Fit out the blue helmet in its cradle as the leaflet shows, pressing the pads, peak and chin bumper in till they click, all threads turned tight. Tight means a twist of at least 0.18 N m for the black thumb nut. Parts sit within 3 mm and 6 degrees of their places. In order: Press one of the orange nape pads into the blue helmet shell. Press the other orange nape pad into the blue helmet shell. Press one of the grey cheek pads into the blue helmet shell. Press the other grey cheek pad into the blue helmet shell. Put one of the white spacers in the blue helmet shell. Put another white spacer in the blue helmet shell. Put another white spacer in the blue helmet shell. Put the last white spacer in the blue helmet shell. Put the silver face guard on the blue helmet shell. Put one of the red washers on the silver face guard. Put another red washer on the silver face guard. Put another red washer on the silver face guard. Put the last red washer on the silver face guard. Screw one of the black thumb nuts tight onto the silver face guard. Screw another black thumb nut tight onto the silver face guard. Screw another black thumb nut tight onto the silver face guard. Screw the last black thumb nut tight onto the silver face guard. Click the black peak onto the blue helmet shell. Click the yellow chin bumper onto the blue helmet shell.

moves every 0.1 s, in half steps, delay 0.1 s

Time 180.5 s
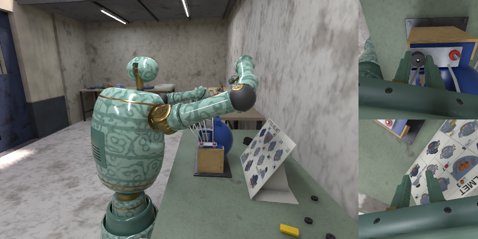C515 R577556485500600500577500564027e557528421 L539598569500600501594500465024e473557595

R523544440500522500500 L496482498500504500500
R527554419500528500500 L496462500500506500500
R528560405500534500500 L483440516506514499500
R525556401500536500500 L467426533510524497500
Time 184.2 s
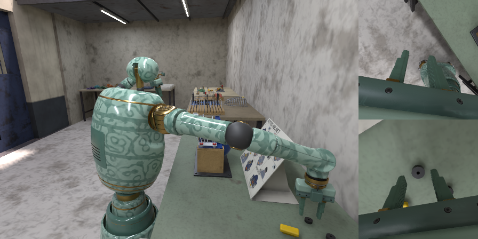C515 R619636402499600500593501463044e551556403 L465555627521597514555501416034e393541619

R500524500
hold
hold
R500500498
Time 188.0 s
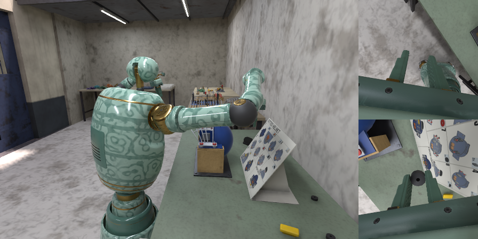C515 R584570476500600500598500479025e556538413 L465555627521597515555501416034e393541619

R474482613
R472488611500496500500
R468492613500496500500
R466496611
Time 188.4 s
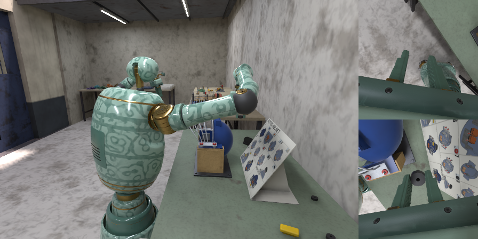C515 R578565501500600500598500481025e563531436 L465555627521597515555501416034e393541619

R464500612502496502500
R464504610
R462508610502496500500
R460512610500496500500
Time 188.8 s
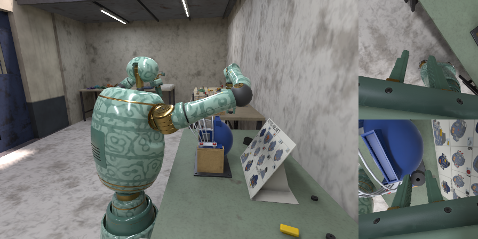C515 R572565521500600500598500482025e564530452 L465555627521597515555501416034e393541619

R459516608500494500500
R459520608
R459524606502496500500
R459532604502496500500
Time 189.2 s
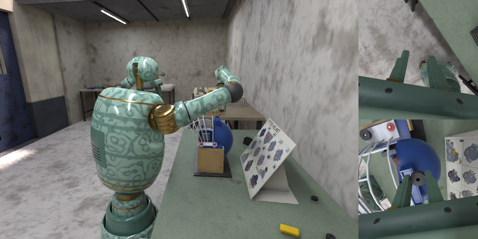C515 R563568546500600499599500485025e559530478 L465555627521597515555501416034e393541619

R462548596502496500500
R469566581502496500500
R482584550
R492596521
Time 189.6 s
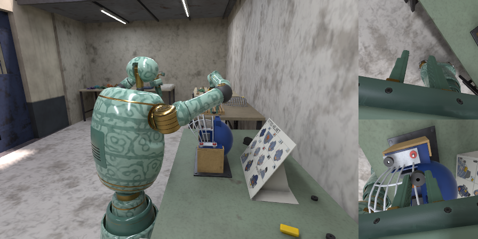C515 R556577563500600500599500488025e554534491 L465555627521597515555501416034e393541619

R498580504
R498554500e508542499 L500500498
R498524500
R498508500
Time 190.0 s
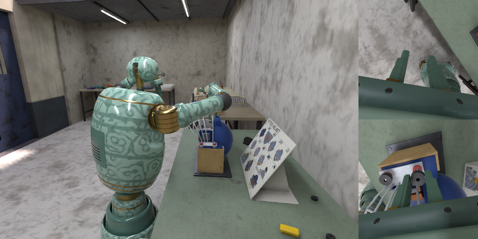C515 R555593565500600500599500488025e555544493 L466555627521597514555501416034e393541619

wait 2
R500502498
R500506496498498500500
R500510496
R500512498
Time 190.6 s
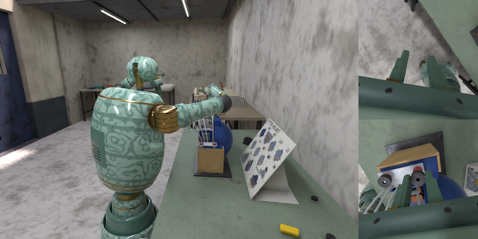C515 R555595565500600500599500489025e556546493 L465555627521597514555500416034e393541619

R500514498
R500514498
R500512498
R500512500
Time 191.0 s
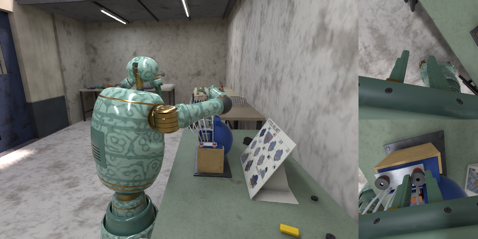C515 R555598565500600500599500489025e556548492 L465555626521597514555500416034e393541619

R500506500
hold
hold
R501504514500500500510
R502504526500500500503
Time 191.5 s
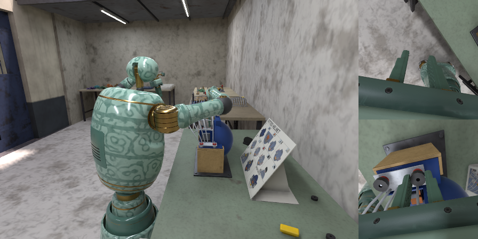C515 R555599565500600500599500489025e556548492 L465555626521597514555500416034e393541619

R499504528
R494504519
R490504495
R490500461
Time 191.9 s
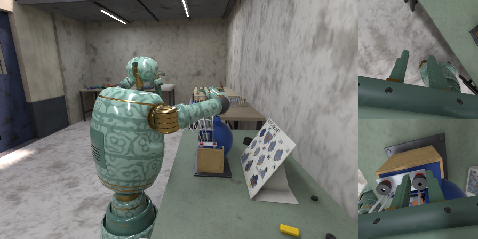C515 R555599568500600499599500489028e554548496 L466555626521597515555501416034e393541619

R500500460
R509498483
R514500521
R510500543
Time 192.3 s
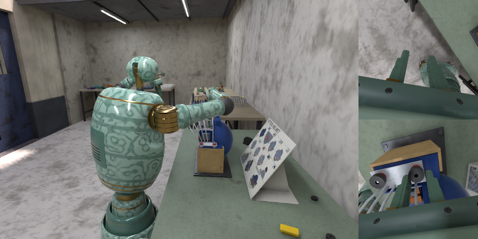C515 R555599562500600500599500489028e557548490 L465555626521597515555501416034e393541619

R499500536
R487498513
R484498479
R490498457
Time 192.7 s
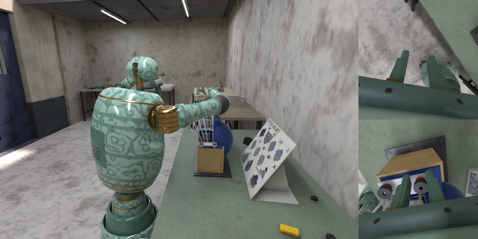C515 R555599568500600499599500489029e555548495 L466555627521597514555500416034e393541619

R501498462500500502500
R511498485
R514500521
R510500541
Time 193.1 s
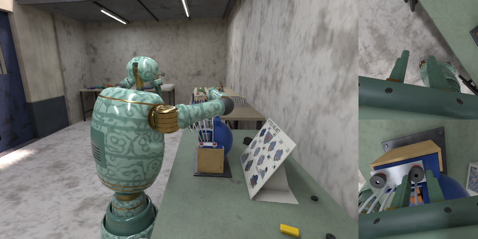C515 R555599563499600500599501489029e556548492 L465555626521597515555500416034e393541619

R499500536
R489500513
R484500479
R490498457
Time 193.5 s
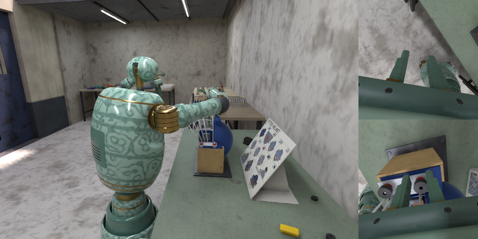C515 R555599568499600500599501489028e555548494 L465555627521597514555500416034e393541619

R499498462
R511498485
R514500519
R512500543
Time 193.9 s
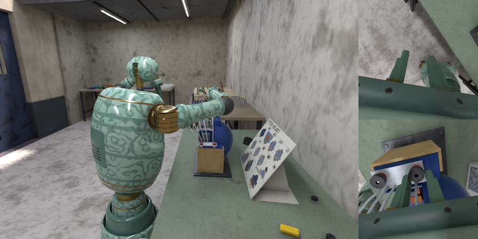C515 R555599562499600500599501489028e557548490 L465555626521597514555500416034e393541619

R499500536
R489500513
R484498479
R490498457
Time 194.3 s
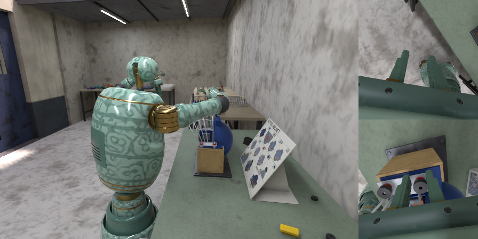C515 R555599568499600499599501489028e554548496 L465555627521597514555500416034e393541619

R499498462
R511498485
R514500519
R510500541
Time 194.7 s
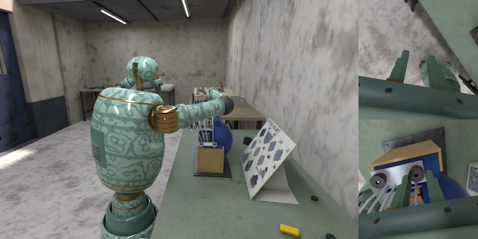C515 R555599562499600500599501489028e557548490 L465555626521597515555501416034e393541619

R499500536
R487500513e493508511
R484500479
R490498457
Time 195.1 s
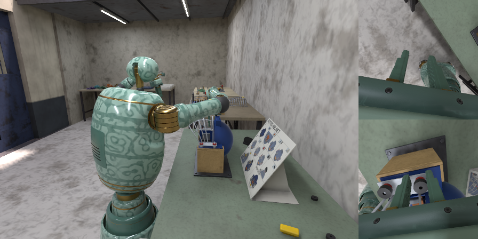C515 R555599568499600500599500489029e555548494 L465555627521597514555500416034e393541619

R501498462
R511498485
R514500521
R510502541
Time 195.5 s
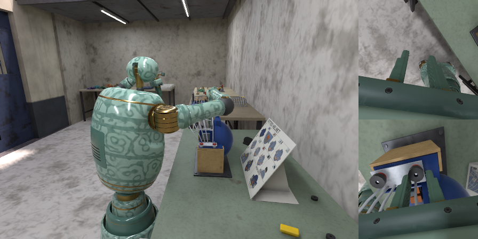C515 R555599562499600500599501489028e557548490 L465555626521597515555501416034e393541619

R499502536
R487500513
R484498479
R490498457
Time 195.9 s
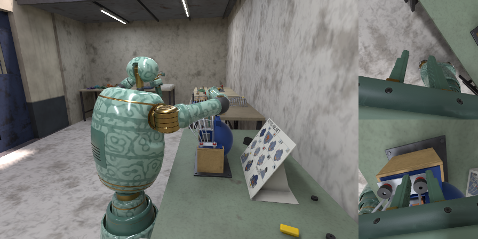C515 R555599568499600499599501489028e554548496 L465555627521597514555500416034e393541619

R501498462
R511498485
R514500521
R510500543
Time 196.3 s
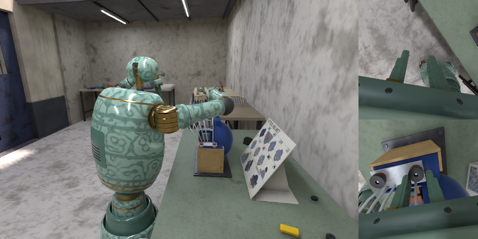C515 R555599562499600500599501489028e557548490 L465555626521597515555501416034e393541619

R499500536
R487500513
R484500479
R490498457
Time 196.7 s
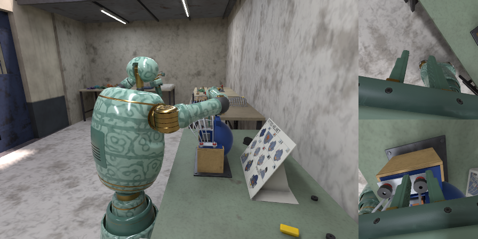C515 R555599568499600500599500489028e555548494 L466555627521597514555500416034e393541619

R501498462
R511498485
R514500521
R510500541
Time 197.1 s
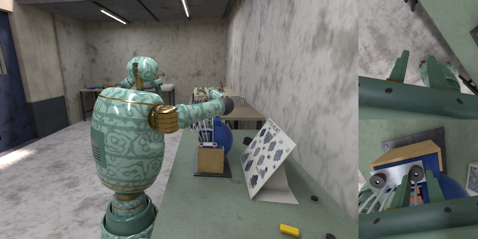C515 R555599562499600500599501489028e557548490 L465555626521597515555500416034e393541619

R499500536
R489500513
R486500481
R490498457
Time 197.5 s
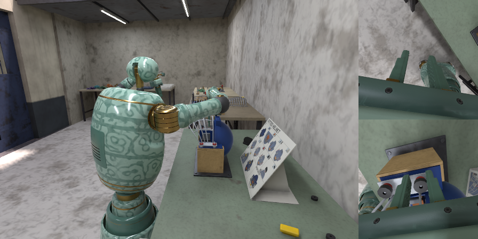C515 R555599568499600499599501489028e554548496 L465555627521597514555500416034e393541619

R501498462
R511498485
R514500521
R510500543
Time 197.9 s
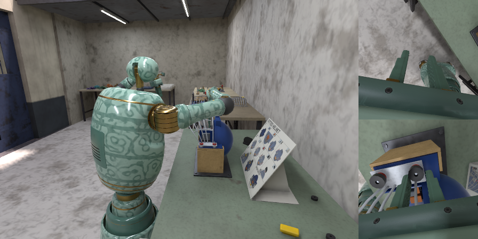C515 R555599562499600500599501489028e557548490 L465555626521597515555501416034e393541619

R499500536
R489500513
R484500479
R490498457e526510459
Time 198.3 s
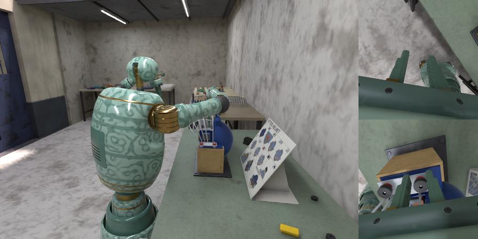C515 R555599568499600499599501489028e554547496 L465555627521597514555500416034e393541619

R501498462
R511498487
R514500521
R510502541
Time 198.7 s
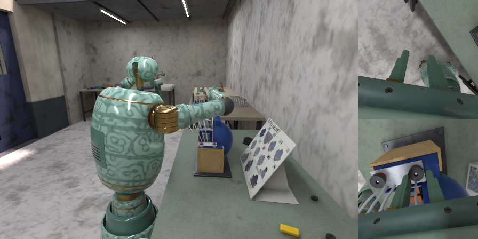C515 R556599563499600500599501489028e556549492 L465555626521597515555500416034e393541619

R499502536
R487500513
R484498479
R490498457
